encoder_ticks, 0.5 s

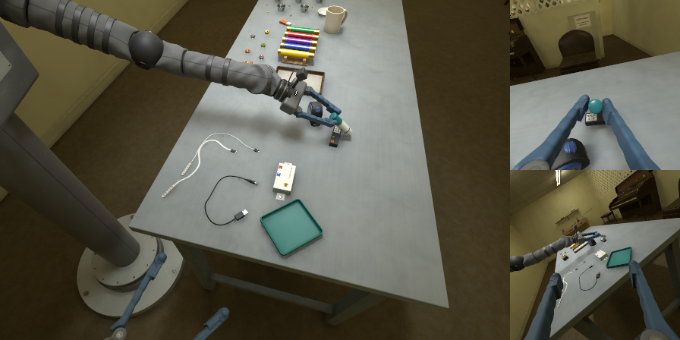R joints -7 70 -6 94 -39 57 -90, 521 -384 165, 57 80 -17, 72 -59 -36, 124. L joints 57 4 -34 31 58 -18 140, 900 103 81, 88 -32 -36, -44 -84 -32, 23. Camera 627 -498 648, 3 59 -81, 100 -6 -1
1963,2846,1984,3112,1602,2692,1023,124,2695,2090,1656,2403,2710,1845,3637,23

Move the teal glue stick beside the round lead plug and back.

1963,2847,1985,3112,1602,2692,1023,124,2636,2129,1674,2527,2635,1777,3724,0
